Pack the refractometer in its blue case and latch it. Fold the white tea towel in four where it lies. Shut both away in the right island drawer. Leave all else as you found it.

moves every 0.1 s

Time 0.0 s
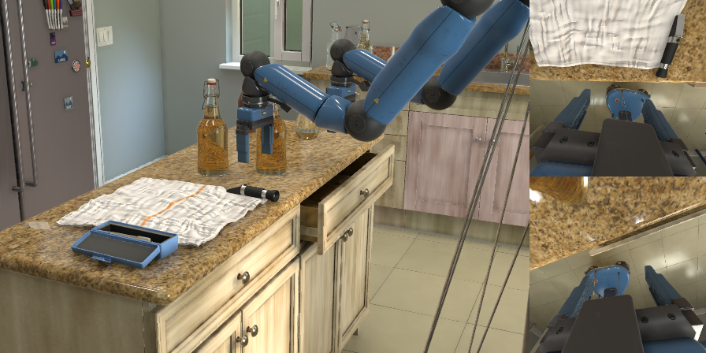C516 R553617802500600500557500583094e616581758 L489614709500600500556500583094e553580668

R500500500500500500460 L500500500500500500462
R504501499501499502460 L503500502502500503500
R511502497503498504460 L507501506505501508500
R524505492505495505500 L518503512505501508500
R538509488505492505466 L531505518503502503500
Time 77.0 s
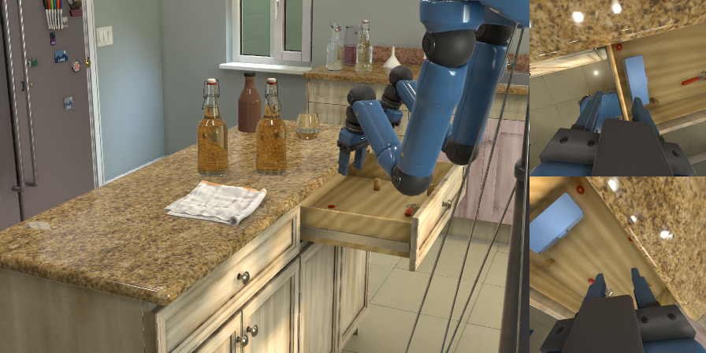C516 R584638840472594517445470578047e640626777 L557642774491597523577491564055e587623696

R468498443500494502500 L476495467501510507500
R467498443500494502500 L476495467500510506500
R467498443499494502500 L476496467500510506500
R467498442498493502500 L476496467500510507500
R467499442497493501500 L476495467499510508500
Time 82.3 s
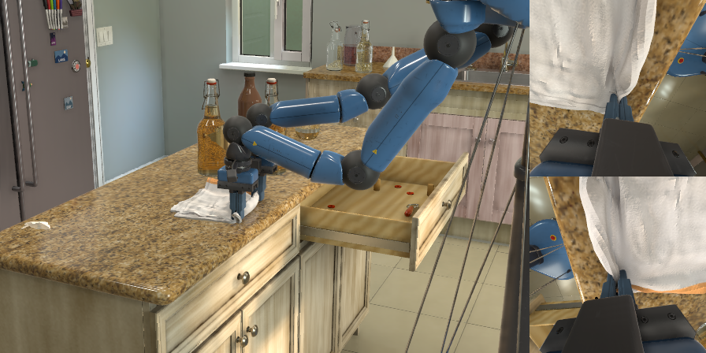C516 R491654744497600500405497531009e570579754 L478654705499600500595501469005e553614682

R501504501500500499495 L501504500500500499495
R500504501500500499492 L500505500
R500504501500500499490 L500504499499500499500
R500504501500500499490 L499504499
R501504501500501499493
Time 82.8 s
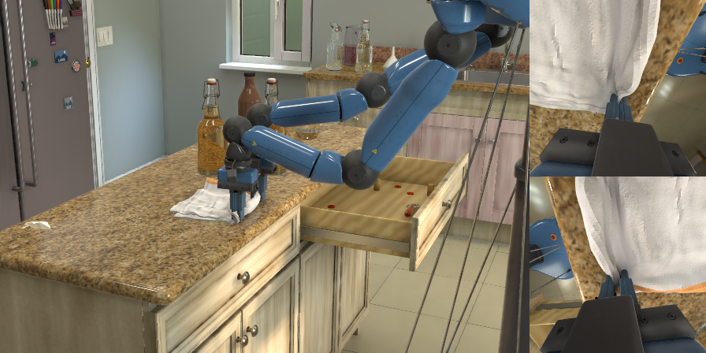C516 R491654744498600500405498531013e569579754 L478654705500600500595500469004e552614682

R501504501500501499493
R501504501500500499493
hold
hold
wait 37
R501497501 L500498500500500500500
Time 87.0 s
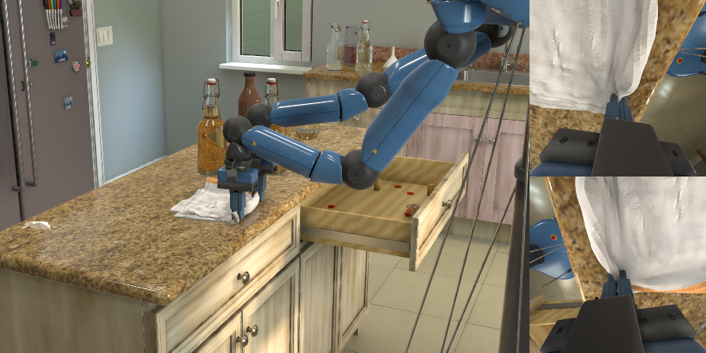C516 R491654744498600500405498531007e569579754 L478654705500600500595500469004e552614682

R501490501500500500500 L500491500500500502500
R503483501500501502500 L501483501502501506500
R507478501501502505500 L505477501503501510500
R510475500501502506500 L507474501504502512500
R513472500501502508500 L510472502505502512500
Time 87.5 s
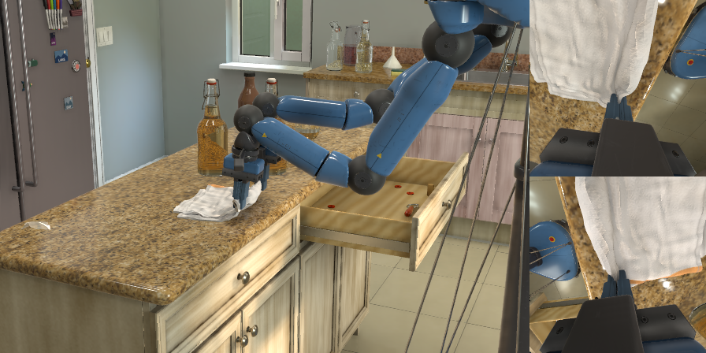C516 R493645745492600500406492533006e577591754 L479645706487599505594514468004e558618681

R516470501501503511500 L511470503505503512500
R518468502501504512500 L512468504505503513500
R520464503502505514500 L514464504505504514500
R522461504502506515500 L517461505506504515500
R524461505502505515500 L519462506506504515500
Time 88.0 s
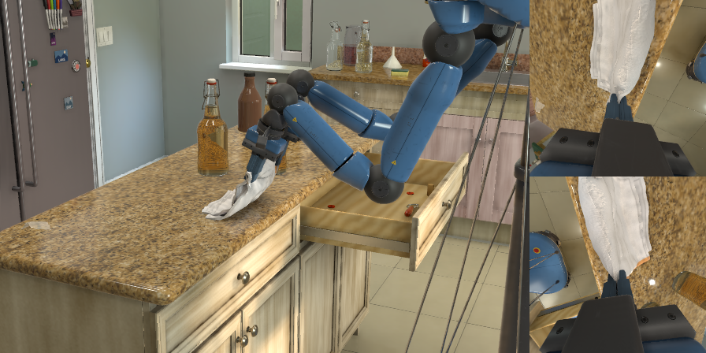C516 R503626746468595505414469540006e592607754 L487626708463591516584541465004e568622678

R526465508503504513500 L522466510505503514500
R530474515504503511500 L526474516505503511500
R533484522504503509490 L530484523504502508500
R537494530505502506500 L535493530502501505500
R540500536507501503500 L539500535
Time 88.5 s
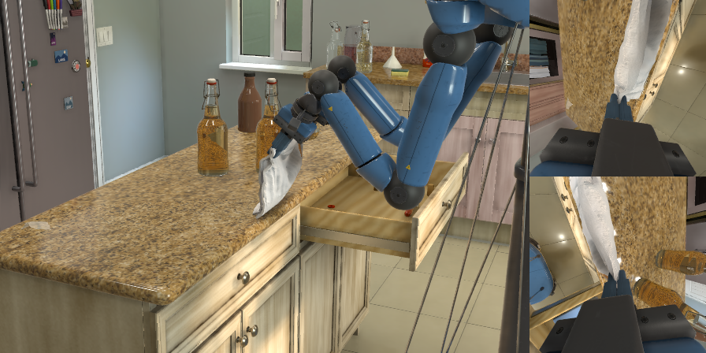C516 R518614753451586512424451542005e608617756 L500614716448582525574558466004e581626678

R542503538507501503500 L541503538
R541505539507501502500 L541504539
R539505541506500502500 L539505540
R536504544505500501500 L536505542501501498500
R532504546504501501500 L531504546502501497500
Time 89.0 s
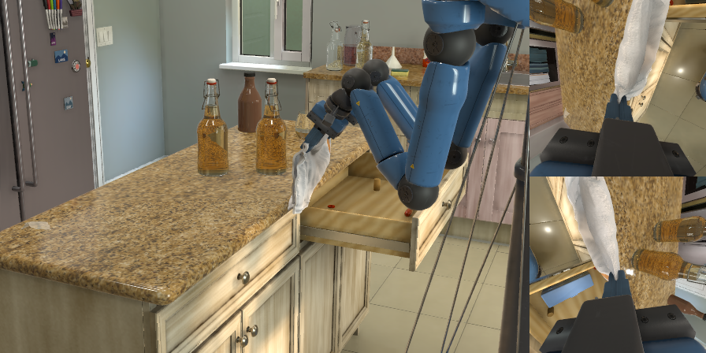C516 R542616776447582523426442535003e629625763 L524616739448581525574558465003e588626681

R528503548 L527503549502500496500
R525503551 L525502551503500496500
R524503552 L524502552503501496500
R524502552 L523502552502501495500
R524502551 L523502551501501495500
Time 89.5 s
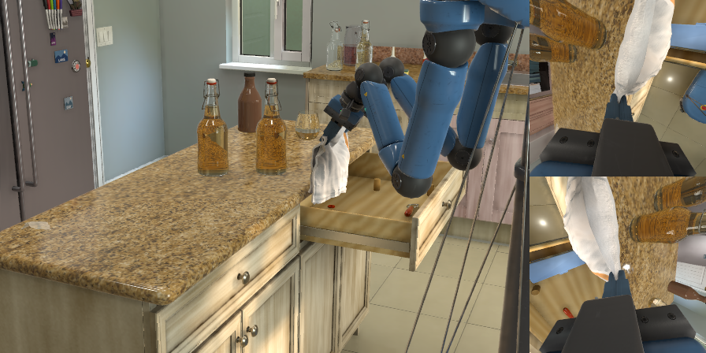C516 R557618804447581524427441535003e639627767 L539618767454584528578553467004e587623696

R524502551 L524502551502501495500
R523502550 L523501550502501495500
R521501547 L520501547502500495500
R518501539 L517501539502500496500
R512501527 L512501527
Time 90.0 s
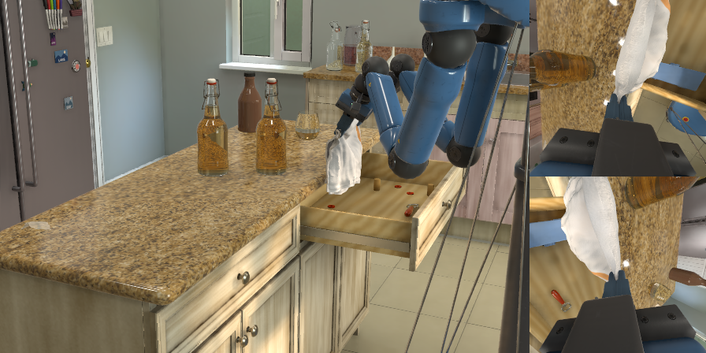C516 R569619830447581524427441535003e640627773 L551619792461587530582547468004e588616712

R507500515 L506500515501501499500
R503499505501500500500 L501499505
hold
hold
hold
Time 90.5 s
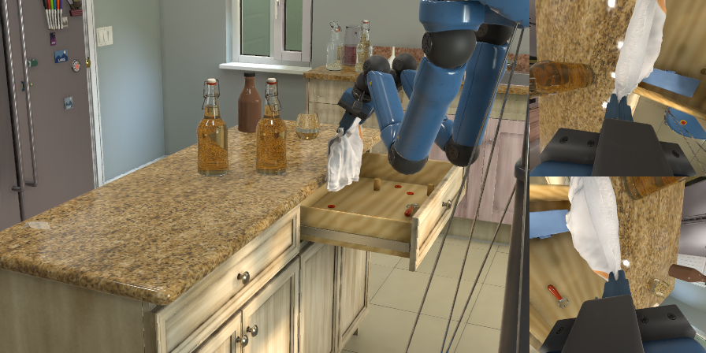C516 R571619833447581525427441535003e640626775 L553619796463587531582547468004e588614715

hold
hold
hold
hold
hold
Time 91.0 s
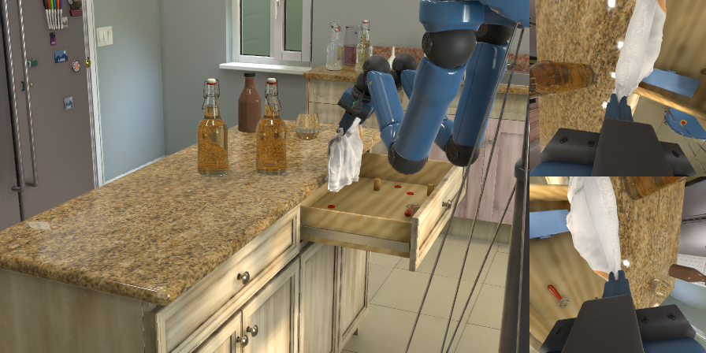C516 R571619834447581525427441535003e640626775 L553619796463587531582547468004e588614715

R500500500 B501499500
B501491499
B501478496
B501466494
B502459493
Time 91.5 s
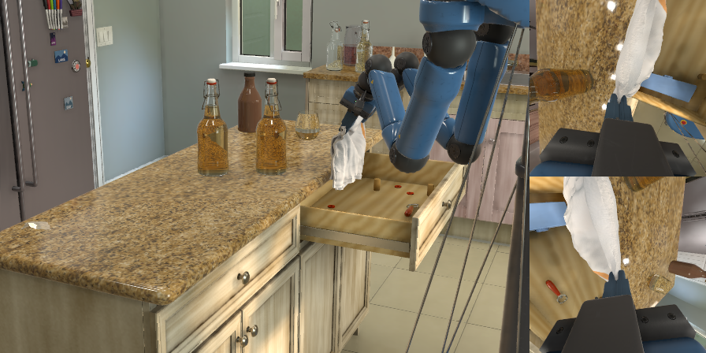C516 R573618838447581526427441535003e644626782 L555619801463587532582546468004e591614723

B502457493
B502460494
B502469495
B501483497
hold
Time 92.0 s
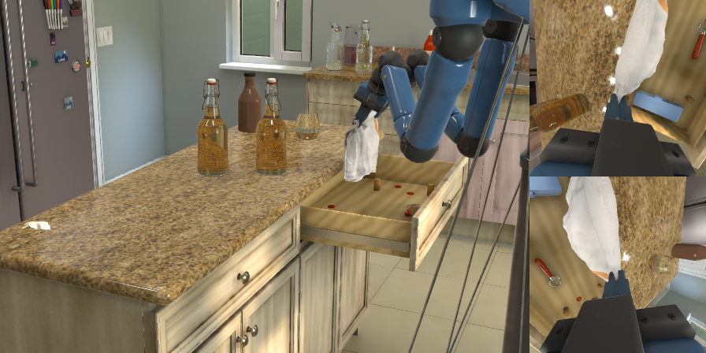C516 R587619862447581526428441537003e654626799 L568619825463588531581547465004e600614741

hold
hold
hold
L501500503500500500500
hold
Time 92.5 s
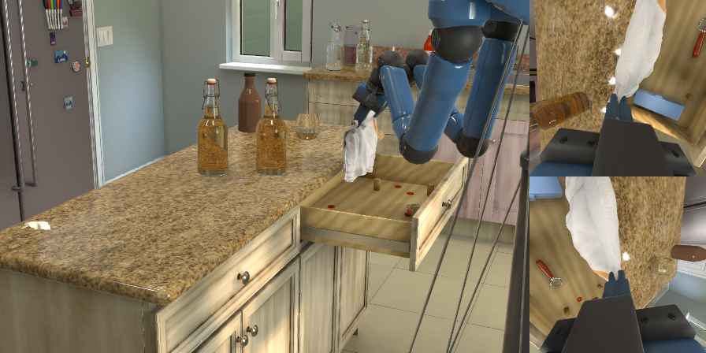C516 R586619859448581527428441537003e653626798 L567619822464587532581547465004e600614740

hold
hold
hold
hold
hold
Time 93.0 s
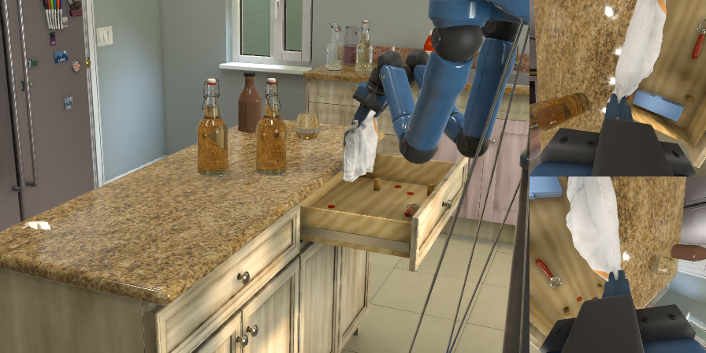C516 R586619859448581527428441537003e653626799 L567619823464587532582547466004e600614740

hold
hold
hold
hold
hold
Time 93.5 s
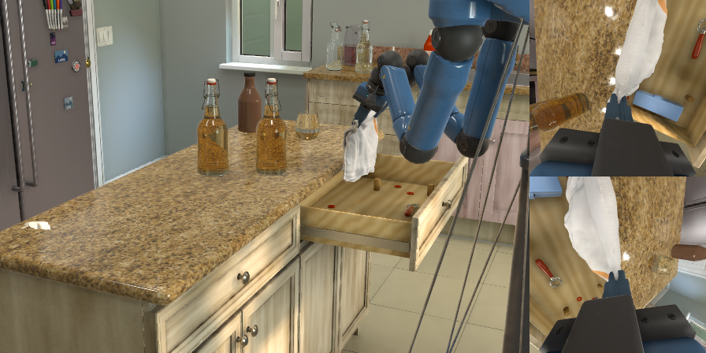C516 R587619860448581527428441537003e653626799 L567619823464587532581547465004e600614740

hold
hold
hold
R502504504499500499500 L503504504499500499500
R505509509499500497500 L505510509497500498500
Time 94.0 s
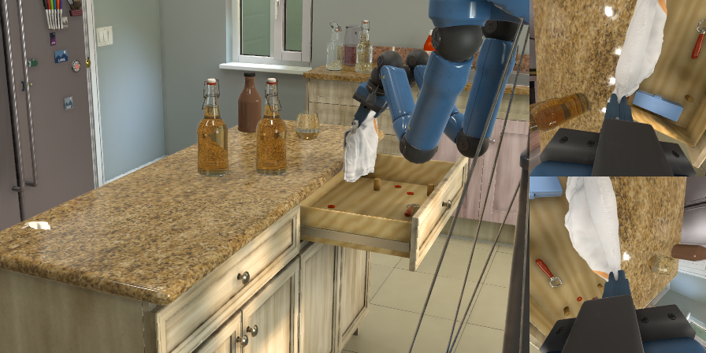C516 R587620860448581526428442537003e653626799 L568620823464588532582546465004e600614741

R508517517498499495500 L509517516495500497500
R510523523497499493500 L512522522493500495500
R511525526497499493500 L514525525492499494500
R512526526497499492500 L514525525492499494500
R512525525497499492500 L514525523493500494500
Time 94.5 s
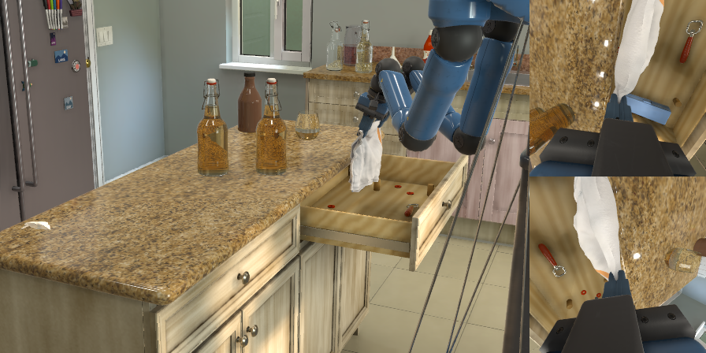C516 R592632872458588520420453539003e652625804 L574632835472594519586534461003e600607751

R511525522497500492500 L513526521494500495500
R509526517497500492500 L511527517495500495500
R507527511497500492500 L508527511496500495500
R505528506497500492500 L505528505497500496500
R503529501496500491500 L502529501498500497500
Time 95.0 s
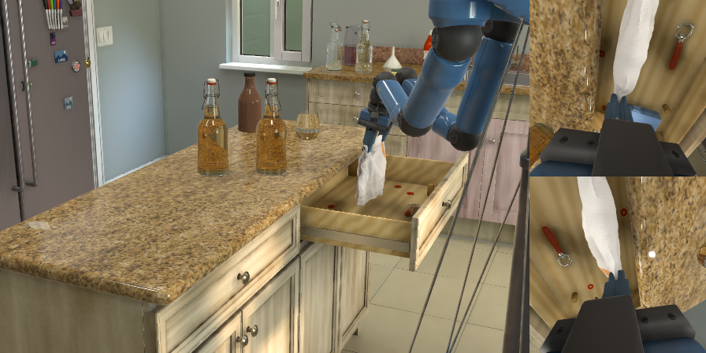C516 R597645880470594514415467541003e650624809 L579645843479597510588523458003e600600759

R502529498496500491500 L502529499499500497500
R503529498497500492500 L504529498500500496500
R510529496497500493500 L509530496501501495500
R517529492497500494500 L516530492502502492500
R524529489498500496500 L524530489503502490500
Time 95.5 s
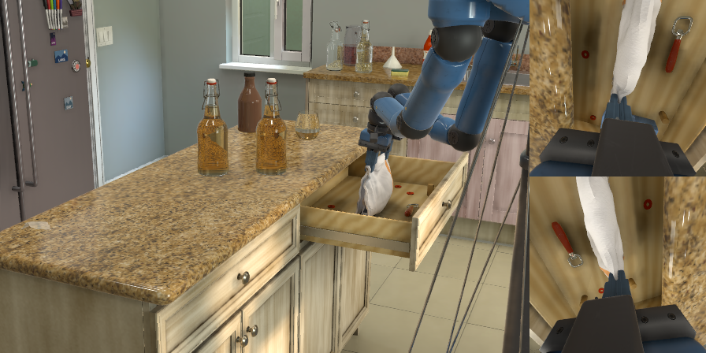C516 R600662879485599507411483542003e650624808 L582662842487599509589515457003e600602756

R528529487499500496500 L528529487503502488500
R530529486499500496500 L530529486504502487500
R530529486498500496500 L530529486504502487500
R529529486498500496500 L530529486504502487500
R529529486499500496500 L529529487504502487500
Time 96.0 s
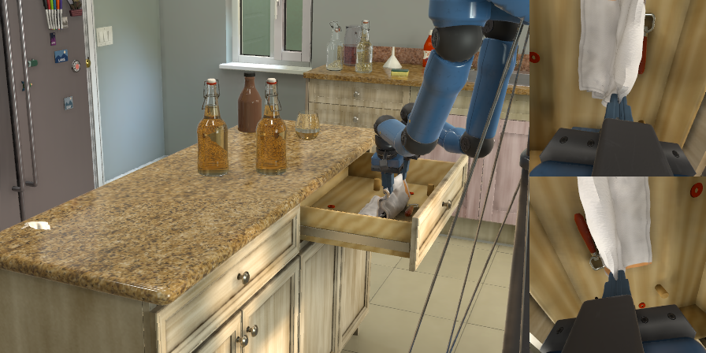C516 R617680871492600504410491543003e657627798 L599680833512598516589496454003e602611746

R530529487499500496500 L529529487504502487500
R530529487499500496500 L529529486504502487500
R529528487498500496500 L529528486504502487500
R527527487498500496500 L527526487503502488500
R520520491 L520519490502502491500
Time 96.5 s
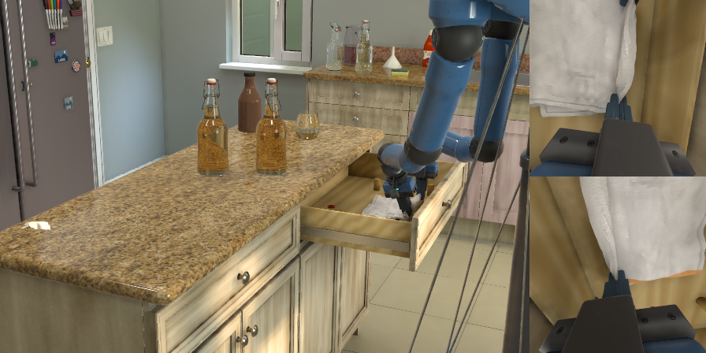C516 R633696864499600500410499543003e662628789 L615696826536591521584479450003e603615739

R513513494500500499527 L512512494502501494527
R506506498 L506506497
R502502499 L502502498
R500500500500500499500
hold
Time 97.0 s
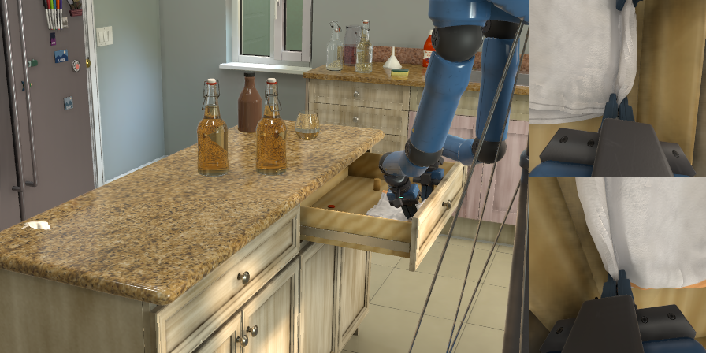C516 R636699862500600500410500543014e663628787 L618699824541589523582475449014e603616738

hold
hold
hold
hold
hold
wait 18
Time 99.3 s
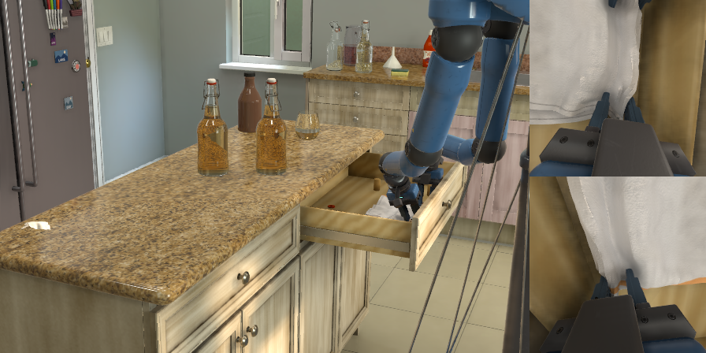C516 R636699862500600500410500543030e663628788 L618699824541589522582475449030e603616738

hold
hold
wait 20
R500498500 L500499500
R500493500 L499494500
R498487501 L498486501
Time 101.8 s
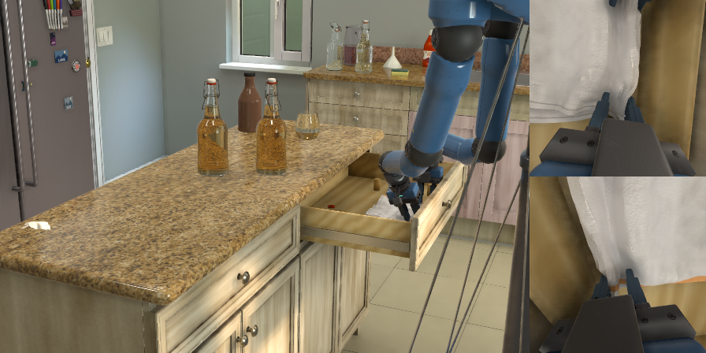C516 R636697862500600500410500543030e663628787 L618697824541589522582475449030e603616738

R496476501 L496476502
R495467502 L495467502
R495464502 L495464502
R495465503 L495465502
R496474502 L496474502
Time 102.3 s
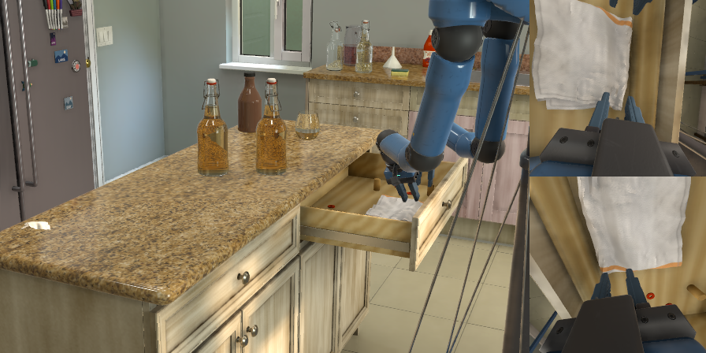C516 R634681863500600501410500543030e662628788 L616681826540589523583475449030e603618734

R497484501 L498484501
R499492501 L499492501
R500496501 L500496501
R500499500
L500499500
hold
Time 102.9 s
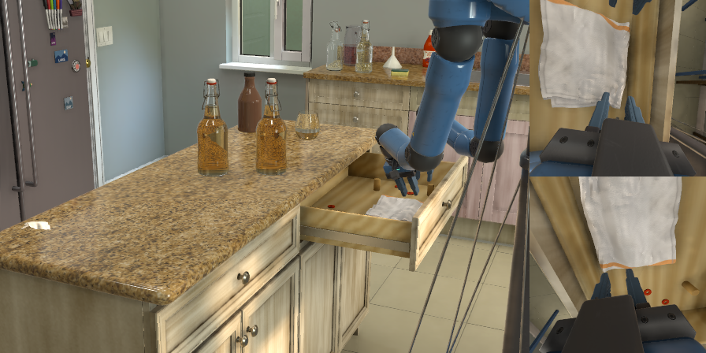C516 R633677864500600500410500543030e662628790 L615677826541589522582475449030e602618734

hold
hold
hold
L501500500
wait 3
R502495500500504502470 L500493500
R505490500500508503500 L500486500
R510482499499515506500 L499476498
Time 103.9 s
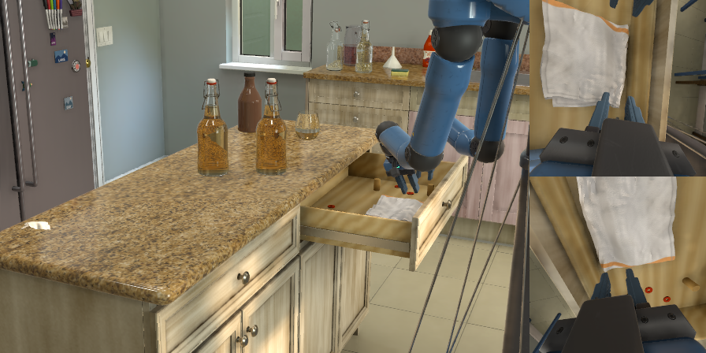C516 R633675864498600500411498546030e662628789 L615675826541589522582475449030e603618734

R516475500498522509500 L495469495499499502540
R521473500498527511500 L487470487498496505540
R525476500497530512500 L479475479497494508540
R531483500495531513500 L472479474496493511540
R536491501494531513500 L469481471496492512540
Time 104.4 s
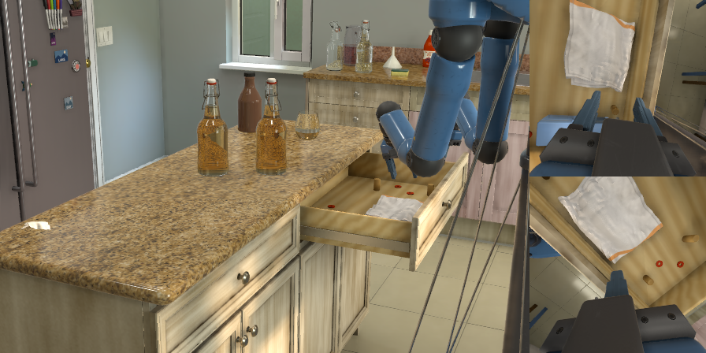C516 R644663863479598501444487582000e663628786 L608660819531593522588482455060e603621728

R538498502495530512500 L468482470496492512526
R539503502494530511500 L468482470496492513500
R537507501492529511500 L469483472496492512500
R532511500490527510500 L472484474496492511500
R523519500488524509500 L479488481498494509500
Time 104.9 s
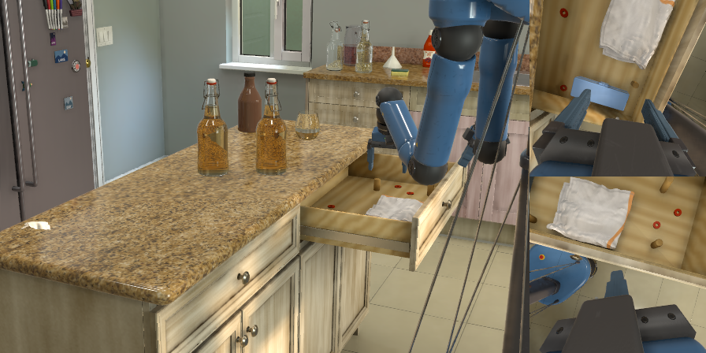C516 R665664864459591507500492600000e663628786 L591650804506598519595500470094e603624720

R514528500488521508500 L486493488501496506500
R506536500488517507500 L493497494
R500539500489515506500 L498499499500500501500
R497537501490513505500
R494531502490511504500
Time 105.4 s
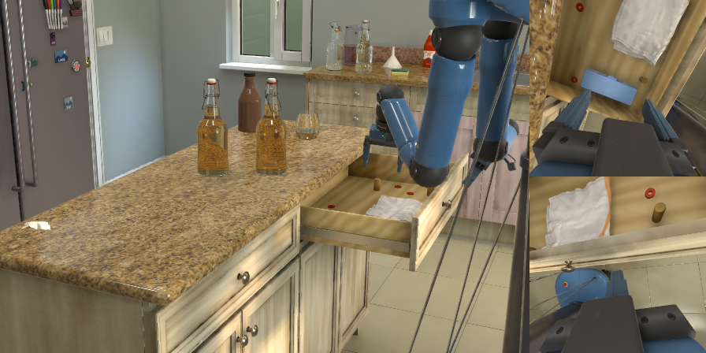C516 R669683864447585504536519591000e665628790 L586647800498598519597507475094e603624718

R487518505493507502500
R481507508497503501500
R476501510
R471499513501500501500
R463500517503501503500
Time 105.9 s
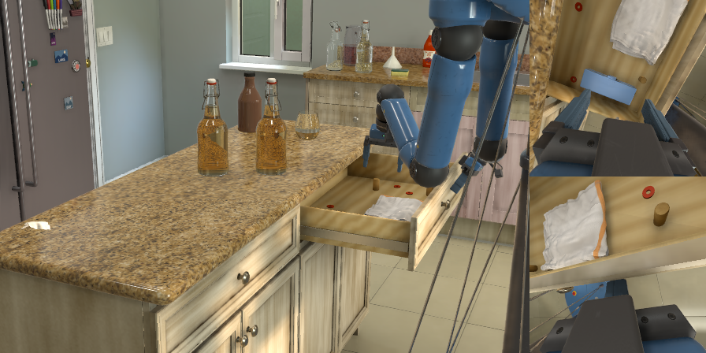C516 R659688868445583502541526587000e665627793 L586647800498598519596507475094e603624718

R453500522505502506500 L499500500
R449500524505502507500
R449500524505502507500
R450500523505502507500
R451500523505502507500
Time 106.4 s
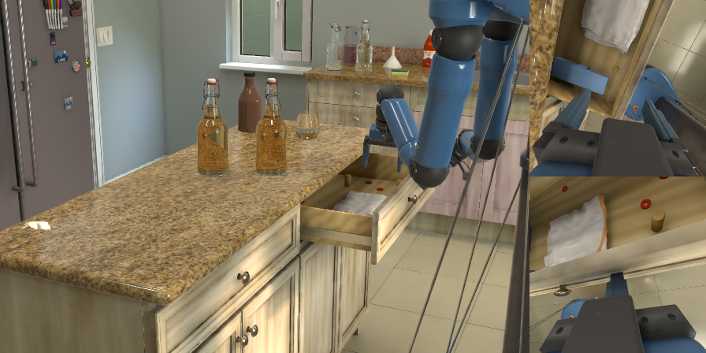C516 R635689880437577510542523588000e664627797 L586647799498598519596507475094e603624718

R451500523506502508500
R451500523507503510500
R451500523508503512500
R452500523508503512500
R456500521507502509500
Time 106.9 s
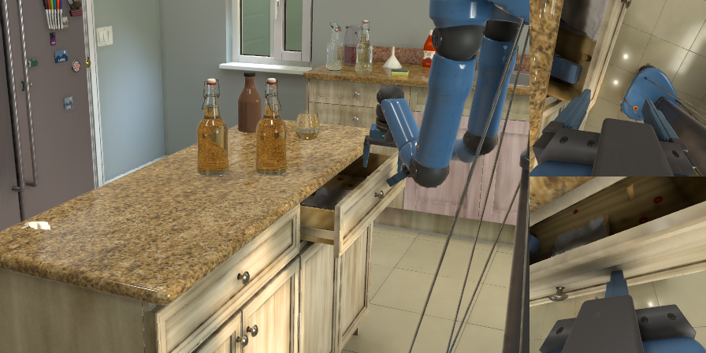C516 R608689892424561522542520589000e660625806 L586647799498598519596507475094e603624718

R462500518505501506500
R468500515503501503500
R473500512
R479500509
R484500507
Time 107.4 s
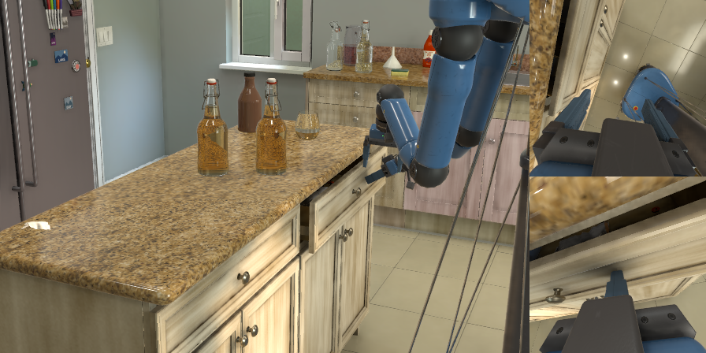C516 R588689902420554528542517589000e655622816 L586647799498598519596507475094e603624718

R489500506
R491500504
hold
R498500501
hold
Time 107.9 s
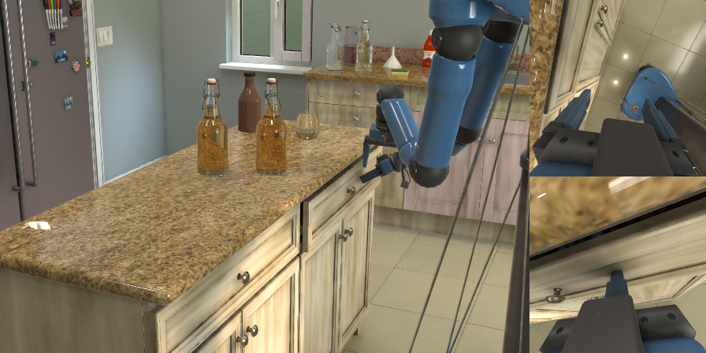C516 R585689903420554528542517589000e653621820 L586647799498598519596507475094e603624718

hold
R499500501
R496500502
R494500503
R494500503
R494500503
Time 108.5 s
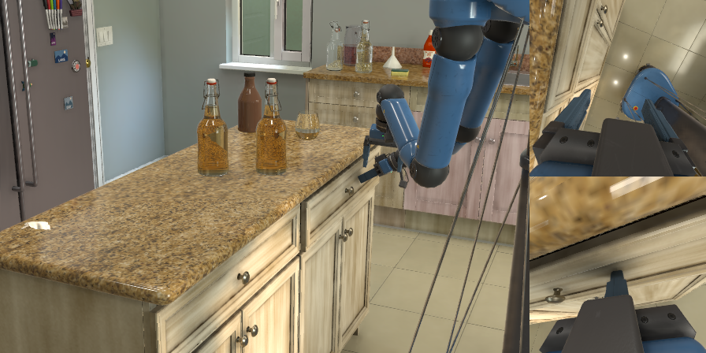C516 R583689904420554528542517589000e652620821 L586647799498598519596507475094e603624718

R494500502
R495500502
R496499502
R496499502
R495500502
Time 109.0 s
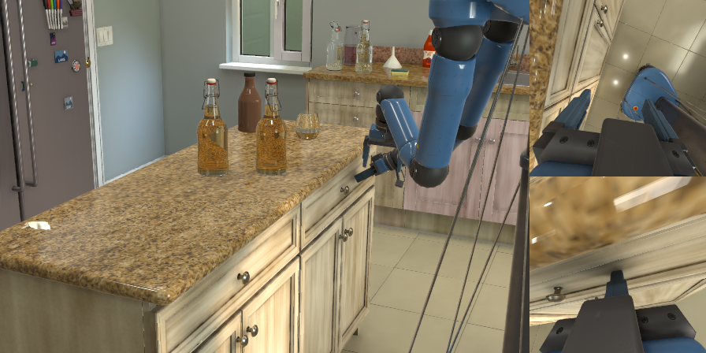C516 R580689906420554528542517589000e650619824 L586647799498598519597507475094e603624718

R495500502
R495500502
R493500503
R491500504
L499501501500500500500
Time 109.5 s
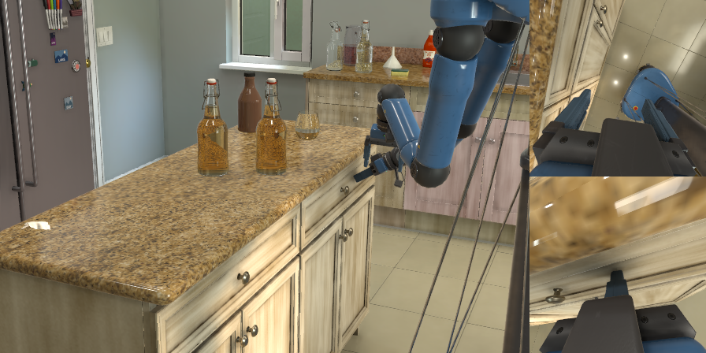C516 R579689906420554528542517589000e649618825 L586647799497598520596508475094e603624718

R499501501 L498501501 B500500500
hold
hold
hold
hold
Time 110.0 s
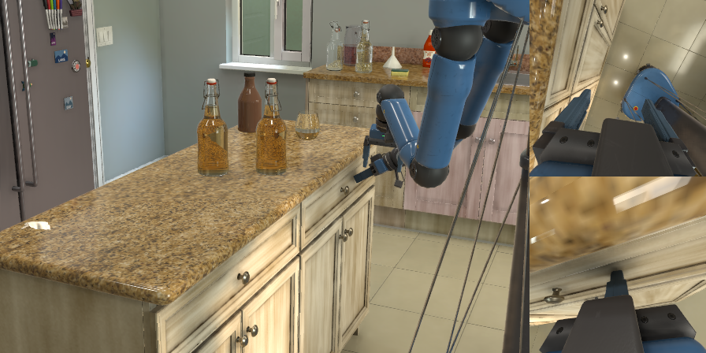C516 R580690906421554528542517589000e650618825 L586647799497598520596508475094e603624718

hold
R512495495500500500540
R527490489500500500540
R535487486500500500540
R534485487500500500540
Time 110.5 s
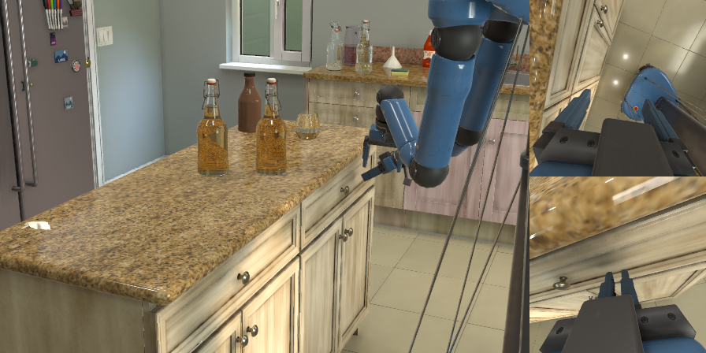C516 R589686903421554528543517589022e655623815 L586647800498598519596507475094e603624718

R526489489500500500540
R515494494500500500540
R507497498500500500540
R503499499500500500529
hold
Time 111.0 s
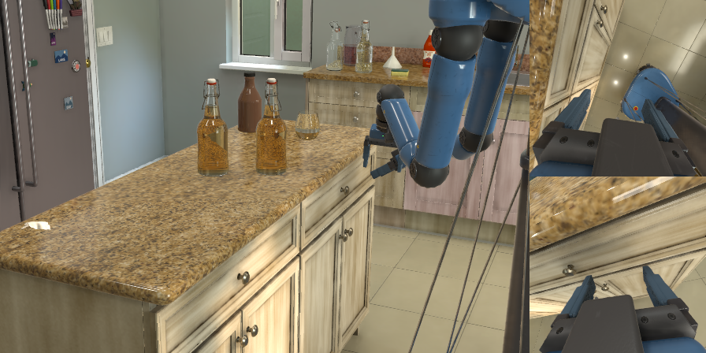C516 R597683899421554528543517589093e659625809 L586647800498598519596507475094e603624718

hold
hold
hold
hold
hold
